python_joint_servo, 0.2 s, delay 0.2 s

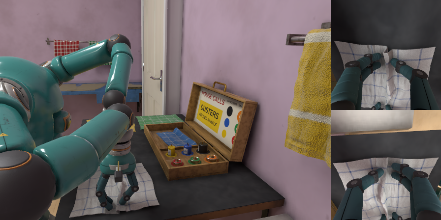R joints 52 85 -27 140 87 -93 -113, 328 -274 17, -5 1 -100, -100 0 5, 16, tips 0 -13 144, 12 20 147, -12 20 146. L joints 142 22 -108 109 -69 52 103, 326 -86 18, -4 0 -100, 100 -1 -4, 20, tips 0 19 145, 12 -18 147, -12 -19 147. Torso joints 388. Base. Camera 312 -822 413, 25 94 -25, 97 -25 2
right.servo_j([0.910, 1.477, -0.479, 2.443, 1.522, -1.617, -1.969])
right.gripper.move(0.016)
right.move_thumb(0.000, -0.013, 0.144)
right.move_index(0.012, 0.020, 0.147)
right.move_middle(-0.012, 0.020, 0.146)
left.servo_j([2.480, 0.377, -1.884, 1.897, -1.198, 0.915, 1.790])
left.gripper.move(0.020)
left.move_thumb(0.000, 0.019, 0.145)
left.move_index(0.012, -0.018, 0.147)
left.move_middle(-0.012, -0.019, 0.147)
torso.move(0.388)
base.move(0.000, 0.000, 0.000)

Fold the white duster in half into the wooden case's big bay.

right.gripper.move(0.031)
right.move_index(0.012, 0.036, 0.147)
right.move_middle(-0.012, 0.035, 0.147)
left.servo_j([2.481, 0.376, -1.884, 1.898, -1.198, 0.914, 1.791])
left.move_thumb(0.000, 0.019, 0.146)
